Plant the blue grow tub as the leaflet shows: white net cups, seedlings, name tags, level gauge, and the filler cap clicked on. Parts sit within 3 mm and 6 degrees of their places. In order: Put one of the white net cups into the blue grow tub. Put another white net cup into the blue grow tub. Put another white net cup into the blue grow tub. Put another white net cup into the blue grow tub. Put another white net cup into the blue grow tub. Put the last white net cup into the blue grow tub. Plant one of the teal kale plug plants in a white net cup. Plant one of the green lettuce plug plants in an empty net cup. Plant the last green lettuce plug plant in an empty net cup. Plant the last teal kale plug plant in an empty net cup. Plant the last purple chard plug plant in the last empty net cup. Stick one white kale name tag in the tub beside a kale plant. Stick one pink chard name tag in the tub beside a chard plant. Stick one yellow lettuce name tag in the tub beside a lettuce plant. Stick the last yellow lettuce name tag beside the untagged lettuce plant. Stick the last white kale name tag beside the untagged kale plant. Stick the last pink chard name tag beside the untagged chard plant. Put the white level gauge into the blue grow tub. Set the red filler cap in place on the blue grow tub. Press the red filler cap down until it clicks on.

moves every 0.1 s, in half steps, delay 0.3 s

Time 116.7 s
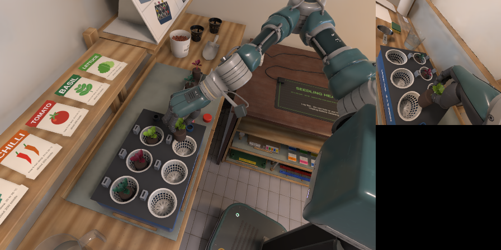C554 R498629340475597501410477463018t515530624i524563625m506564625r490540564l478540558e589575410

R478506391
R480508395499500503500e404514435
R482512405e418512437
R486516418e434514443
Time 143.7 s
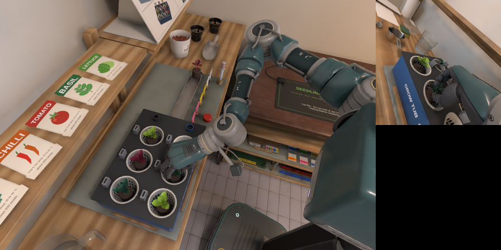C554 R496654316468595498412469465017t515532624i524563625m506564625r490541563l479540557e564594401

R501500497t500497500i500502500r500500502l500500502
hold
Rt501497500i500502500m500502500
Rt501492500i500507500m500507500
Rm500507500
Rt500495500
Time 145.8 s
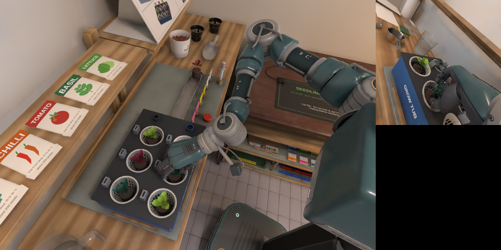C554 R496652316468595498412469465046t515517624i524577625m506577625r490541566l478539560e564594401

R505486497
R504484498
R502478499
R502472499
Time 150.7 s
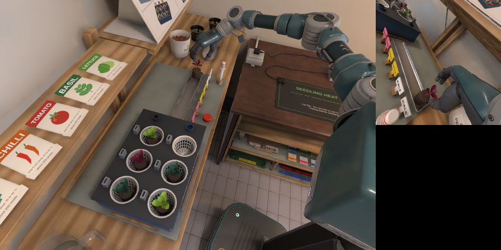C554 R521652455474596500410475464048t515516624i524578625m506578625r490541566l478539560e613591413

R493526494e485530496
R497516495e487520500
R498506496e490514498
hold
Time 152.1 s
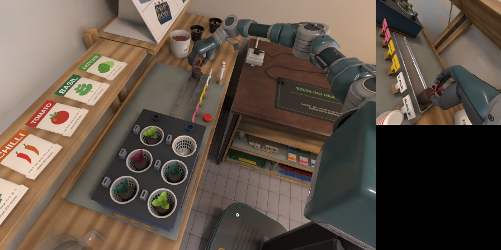C554 R518660455473596500410475464029t515525624i524569625m506569625r490541566l478539560e609599412

Rt500505499i500498499m500499499r500500499l500500499
Rt500501500i500498500m500499500r499500500l499500500
Rt500502500i500499500l500500499
Rt500502500i500499500m500498500r500501498l500500499
R503494497t500503499i500498499m500497499r500500497l501501497
R502478495t500503499
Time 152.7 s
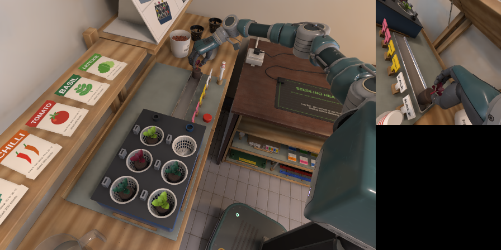C554 R518660455473596500410475464023t515528624i524565625m506566625r490540565l478539559e609599412

R499458489i500498500r500501498
R496446462r500501498l500500498
R493446433
R489452406l500500499
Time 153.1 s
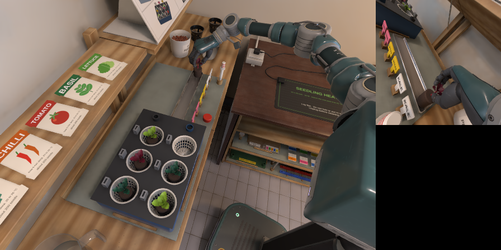C554 R518657455473596500410475464018t515531623i524564624m506564625r490540563l479540556e610599412

R488462393
R488470389
R486472390e525482497
R485472388e519482498
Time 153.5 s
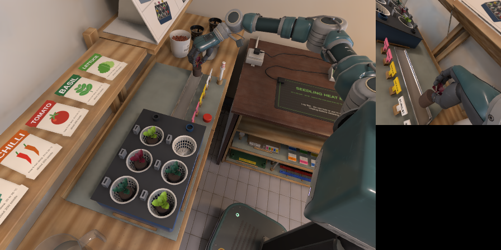C554 R516647440473596501410475464018t515531623i524563625m506563624r490541561l478540555e619593412

R485472388e513484499
R487474387r500500501l501500501
R485472388t500500501
R485472388
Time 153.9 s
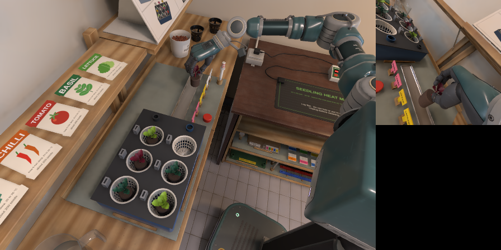C554 R513642417473596501410476464017t515531623i524563625m506563624r490541561l478540555e626589411

R485472388
R487474387m500499501l500500501
R487476387r500500501e466488507
R485476388
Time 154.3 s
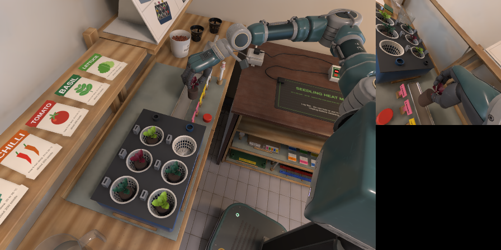C554 R510636394473596501410475463018t515530624i524563625m506563624r490541562l479540556e626587412

R485480388r500500502l500500501
R487488387t500500499
R488496389l500499501
R491506400e428506498
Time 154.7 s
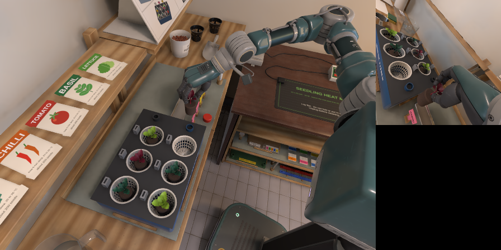C554 R507631371473596501410475463018t515530624i524563625m506563626r490541563l479540557e618585413

R491512414t500499500i500502500m500502499
R495516432m500502500r500500501l501500501
R497518451
R500514471t500502500i500499500m500499500
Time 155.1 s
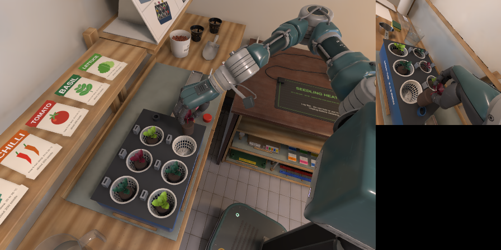C554 R505631350474596500410475463018t515530624i524563625m506563626r490541564l478539558e603586413

R499508489t500503500r500500499l500500499
Rt500504500r500500497l500500498
Rt500502500i500498500m500497499
Rl500501498
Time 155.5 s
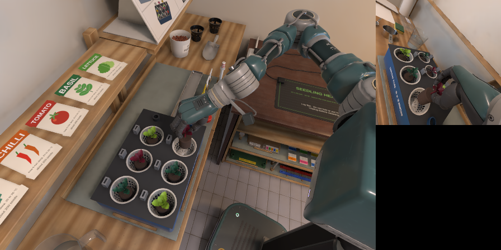C554 R504634341474596500410475464020t515530624i524564625m506564625r490541565l479539559e594590412

Rt500499500m500498500l500501499
Rm500499500
Rm500501500r500500501l500500501
R501500497
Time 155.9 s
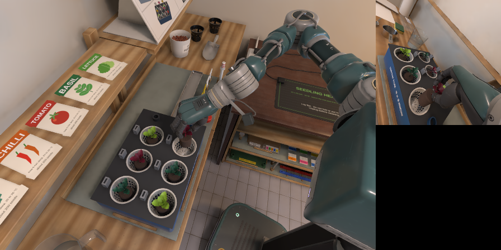C554 R504635341474596500410475464016t515532624i524563625m506563625r490541562l479540556e594590412

R500510496498500505500i500501500r500500502l501499502
R501522493497500508500t500499500m500499500
R504536494497500508500m500499500
R502546495i500502500m500501500r500500501
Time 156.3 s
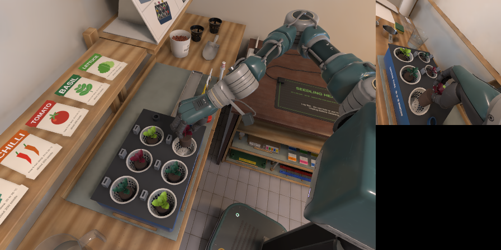C554 R504635341473596500410475464018t515531624i524562625m506563625r490541563l478540557e594590412

R501554497
R501554497
R503548497e505526496
R502538495e504518498
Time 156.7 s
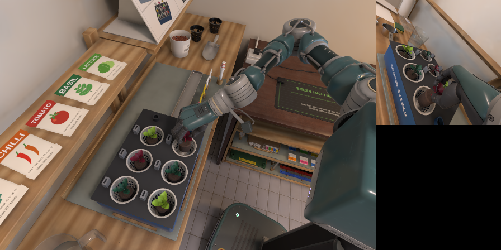C554 R504643341469595498412470464020t515529624i524564625m506564625r490541565l479539558e596596412

R501524497e501510497
R501512497i500499500e502504499
R501506497
R501506497
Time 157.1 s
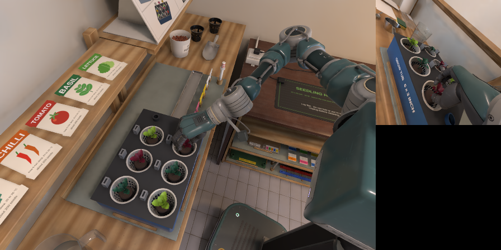C554 R504653341469595498411470464020t515529624i524565625m506564625r490541565l479539558e596602411

Rt500499500i500501500m500501500r500500501l500500501
hold
Rl500500501
hold
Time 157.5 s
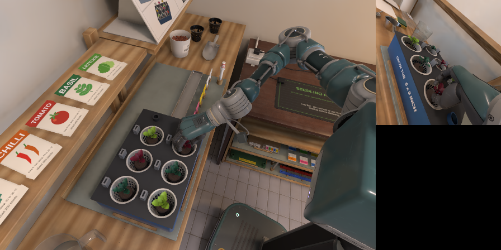C554 R504654341469595498411470464020t515530624i524564625m506564625r490541565l479539558e596603411

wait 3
R501500497
hold
hold
Rt500494500i500506500m500506500
Rt500493500i500507500m500507500
hold
hold
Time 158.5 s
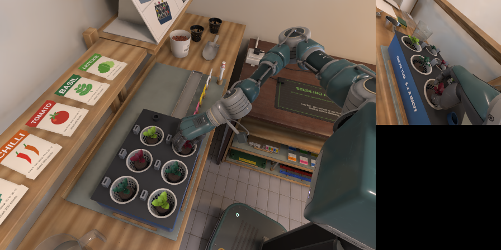C554 R504654341469595498411470464022t515529624i524565625m506565625r490541566l479539559e596603411

R499498498
R499494498
R501492497
hold
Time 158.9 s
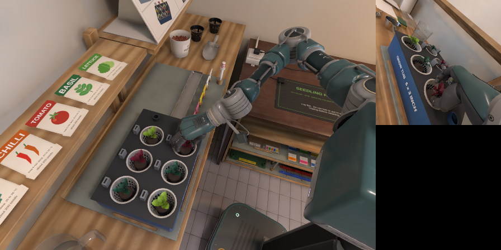C554 R504654341469595498411470464035t515522624i524572625m506572625r490541566l479539559e596603411

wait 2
R502498499t500504500i500496500m500495500
R504496500
Rt500504500i500496500m500495500
Rt500504500i500496500m500496500
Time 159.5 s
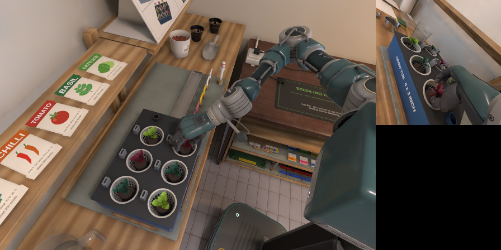C554 R504653341469595498411470464036t515522624i524572625m506572625r490541566l479539559e596602411

Rt500501500i500499500m499500500
Rt500503500i499499500m500498500r500500499l500500499
Rt500501500i500499500m500499500r500499500l500500501
R501496497i500499500l500501500
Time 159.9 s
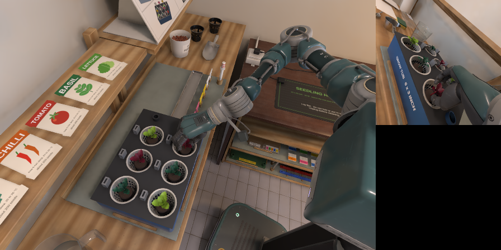C554 R504653341469595498411470464026t515526624i524567625m506566625r490541566l479539559e597602411

R501480497t500503499i500498499m500498499r500500498l500501498
R501462497i500498500
R499448498502500499500m500498499r500500497l500500497
R497442499503502497500r500501498
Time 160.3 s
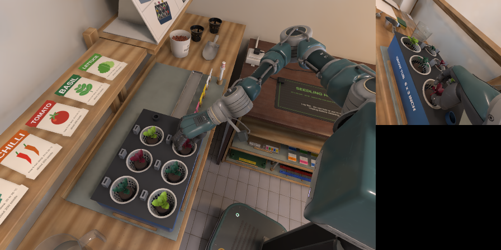C554 R504653341469595498411470464023t515528624i524566625m506565625r490540566l479539560e597602411

R497442497504502494500t500501500r500501498l500500498
R498450496503500492500
R499468498m500499500
R499486498t500501500m500498500
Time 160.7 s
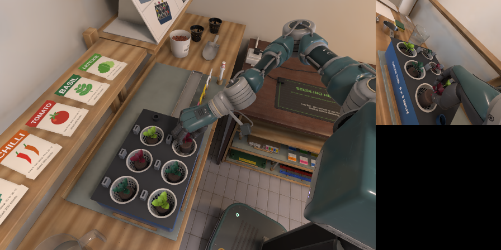C554 R504643341470595499411471464019t515530623i524564625m506564625r490540562l478540556e596596412

hold
Rt500502500i500499500r499500499
hold
Rt500501500
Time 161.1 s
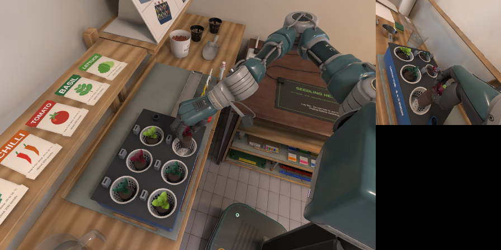C554 R504636341473596500410475464019t515530623i524564625m506564625r490541561l478540555e594591412

Rr500500501l501500501
Rt500499500r500500502
R501502497l501500502
R502516495498500505500r500500502e509508500
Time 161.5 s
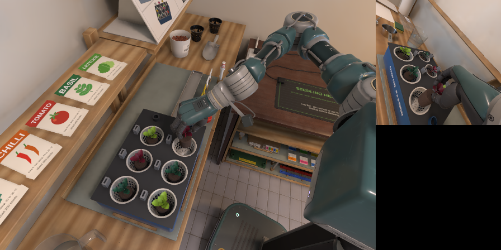C554 R504636341473596500410475464017t516531624i524563625m506563625r490541561l478540555e594591412

R502532490498500510500i500501500
R502550490497500508500t500499500r500499502l500500501
R502562495
R501560497m500502500
R501550497l500500501
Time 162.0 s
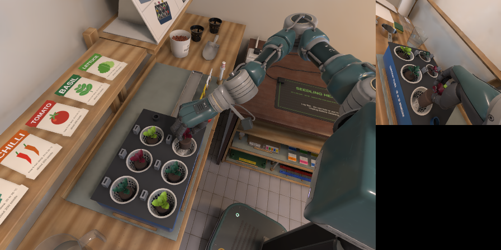C554 R504639341470595499411471464018t515530624i524563625m506563625r490541563l479540557e595594412

R501532497t500501500
R501516497t500503500i500499500m500499500
R501508497t500504500r500501498l501500499
R501506497t500499500i500501500m500501500r500500501l500499501
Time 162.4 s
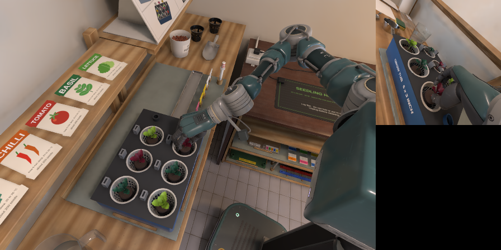C554 R504651341469595498411470465020t515529624i524564625m506564625r490540565l479540558e596602411

hold
hold
Rr500500501
Rl501500500
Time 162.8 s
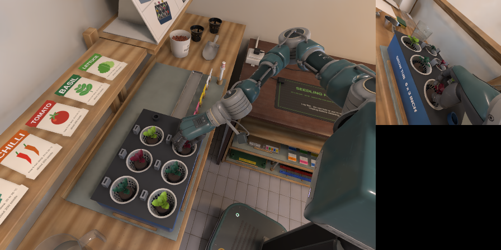C554 R504654341469595498411470465017t515532624i524564625m506564625r490540564l479539558e596604411

Rt500496500i500504500m500504500
Rt500493500i500507500m500507500
hold
hold
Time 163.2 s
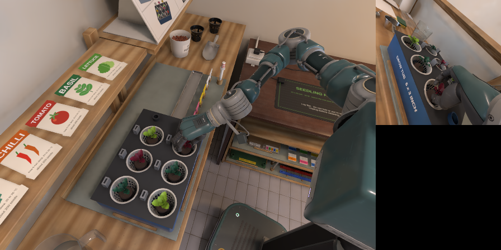C554 R504654341469595498411470465022t515529624i524565625m506565625r490540566l479539560e596604410

hold
R501494497
R500492496
R500492496
hold
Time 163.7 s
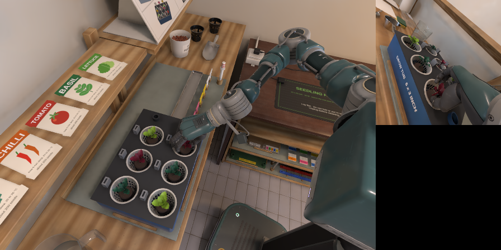C554 R504654341469595498411470465035t515522624i524572625m506572625r490540566l479539560e596604411

hold
hold
R503498501t500504500i500496500m500496500
R503498503
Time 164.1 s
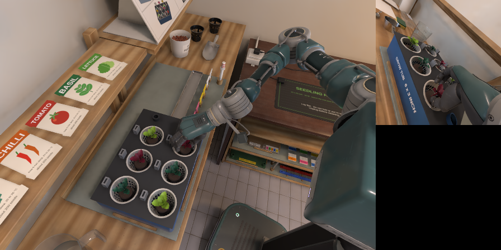C554 R504653340469595498411470465035t515522624i524572625m506572625r490540566l479539560e596603411

Ri500496500m500496500
Rt500503500i500496500m500496500
R501500497
hold
Rt500502500i500499500r500500499
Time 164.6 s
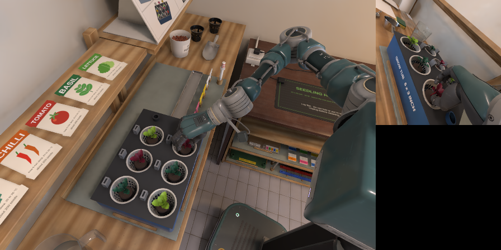C554 R504653341468595498411470465028t515526624i524568625m506568625r490540566l479539560e597603411

R501496497t500500501r500501500
R501480497
R501462497t500502500i500498500m500498500r500500498l500501498
R499448498502500499500t500504499i500497500m500497500r500500497l500500498e494458505
R497440499504500494500l500500497e487448506
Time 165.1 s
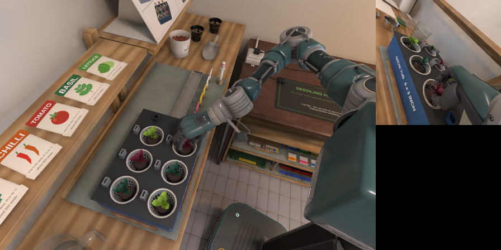C554 R504653341469595498411470465023t515528624i524565625m506566625r490540566l479539559e597603411

R497442497503500492500r500501498l500501498e486450504
R497450497504500494500t500501500l500501499e490462502
R499470498503500497500
R501486497t500499500r500500501
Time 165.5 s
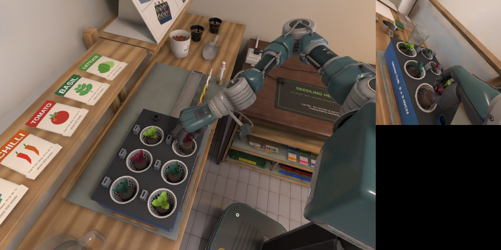C554 R504643341470595499411472464019t516530624i524562625m506564625r490540563l479539557e595595412

Rm500499500l500499501
hold
Rr500499501l501500501
Rl501500501
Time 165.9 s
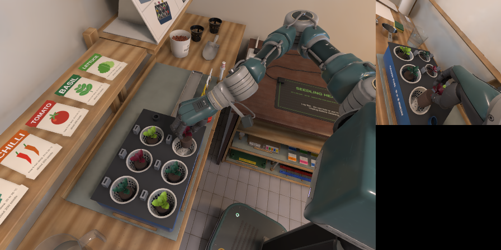C554 R504636341473596501410475464018t515530624i524562625m506563625r490541562l478540556e594590412

Rr500500501
Rr500500501l500500501
hold
R498506496498500505500
R499514494495500509500
R501526493496500511500
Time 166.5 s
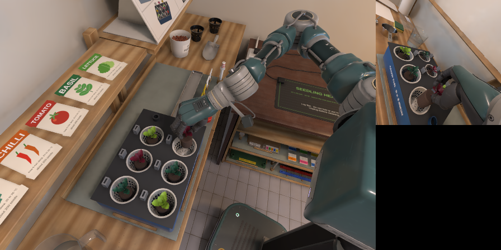C554 R504636341473596501410475464019t515529624i524562625m506563625r490540564l479539558e594590412

R501536493497500508500
R499548494
R498554496501500502500
R500550496
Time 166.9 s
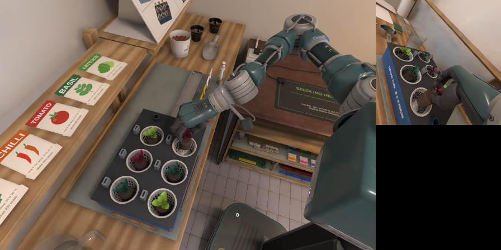C554 R503639341468595498411470465019t515529624i524562625m506563625r490540565l479539558e595594412

R503540497
R501526497
R501514497
R501506497
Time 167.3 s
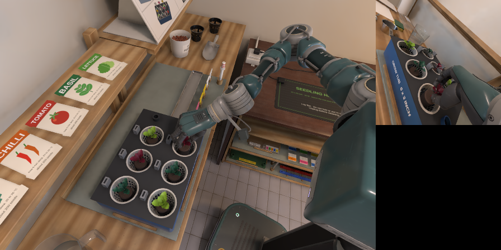C554 R503650340466594498412468465019t515529624i524562625m506563625r490540565l479539558e596602411

R501504497i500503500m500502500
hold
R501502497r500500501l500500501
R501500497m500501500
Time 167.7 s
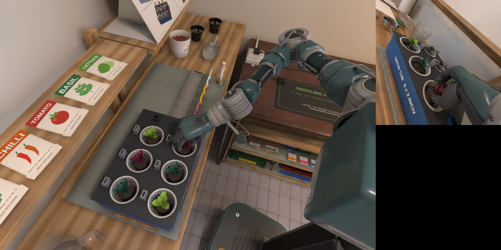C554 R503653340466594498412468465019t515529624i524562625m506563625r490540565l479539558e597604410

hold
Rt500497500i500503500m500504500
Rt500493500i500507500m500507500
hold
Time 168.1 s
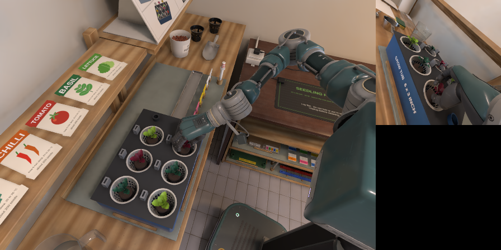C554 R503654341466594498412468465021t515529624i524565625m506565625r490540566l479539559e597605410

hold
hold
hold
hold
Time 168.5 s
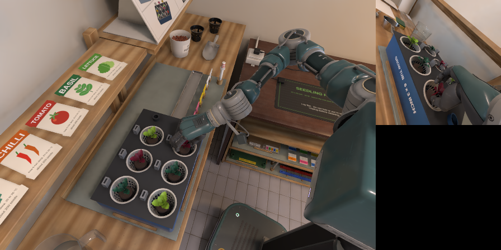C554 R503654341466594498412468465034t515522624i524571625m506571625r490540566l479539559e597605410

R501496497
R501492497
R501492497
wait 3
R501496497t500494500i500506500m500506500
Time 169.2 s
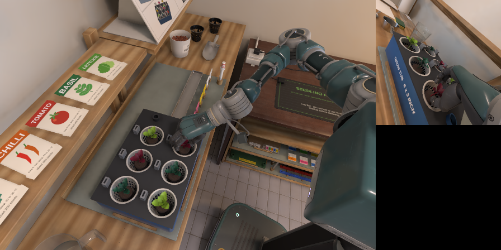C554 R503653341466594498412468465035t515522624i524572625m506572625r490540566l479539559e597604411

R504494498t500493500
R506492499i500505500m500505500
R505492497
R504492498
R504490500
